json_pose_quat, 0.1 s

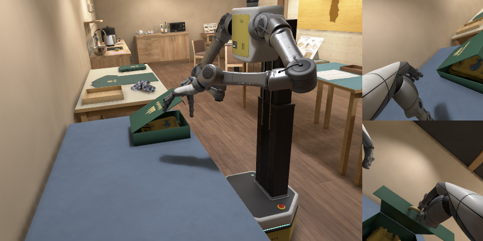R 463 -12 223, 83 -1 -56, 56 -1 83, 0, tips 17 40 134, 25 56 135, 7 56 135, -11 58 131. L 557 302 232, 21 -17 -96, -87 41 -26, 104, tips 9 10 133, 25 -112 135, 6 -113 135, -11 -113 132. Base. Camera 806 1484 649, -20 -91 -36, -97 24 -7
{"right": {"position": [0.463, -0.012, 0.223], "rotation": [0.334, 0.628, 0.620, 0.332], "gripper": 0.000, "thumb": [0.017, 0.040, 0.134], "index": [0.025, 0.056, 0.135], "middle": [0.007, 0.056, 0.135], "ring": [-0.011, 0.058, 0.131]}, "left": {"position": [0.557, 0.302, 0.232], "rotation": [0.043, -0.526, 0.840, -0.128], "gripper": 0.104, "thumb": [0.009, 0.010, 0.133], "index": [0.025, -0.112, 0.135], "middle": [0.006, -0.113, 0.135], "ring": [-0.011, -0.113, 0.132]}, "base": [0.000, 0.000, 0.000]}

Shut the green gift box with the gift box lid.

{"right": {"position": [0.452, -0.012, 0.195], "rotation": [0.345, 0.622, 0.612, 0.347], "thumb": [0.013, 0.055, 0.129], "index": [0.024, 0.052, 0.133], "middle": [0.006, 0.052, 0.133], "ring": [-0.011, 0.054, 0.129]}, "left": {"thumb": [0.008, 0.010, 0.133], "index": [0.024, -0.113, 0.134], "middle": [0.007, -0.113, 0.135]}}
